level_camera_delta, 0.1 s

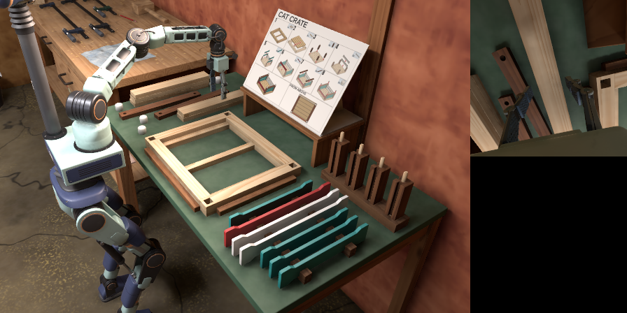R -76 917 1797, 0 100 1, 55 1 -83, 81. Base. Camera 1001, 0 58 81, 100 0 0

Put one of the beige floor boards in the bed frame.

R500513501499500500500 B500500500
